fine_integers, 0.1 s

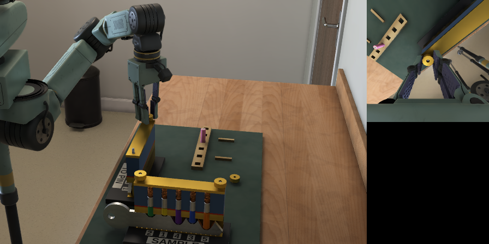R 540 12 165, 0 0 -100, -77 -63 0, 24. Base. Camera 616 -1220 744, 1 90 -44, 100 0 2
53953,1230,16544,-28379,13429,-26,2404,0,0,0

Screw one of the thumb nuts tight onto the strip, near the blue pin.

53933,1207,16554,-24204,20004,-33,2043,-14,13,1
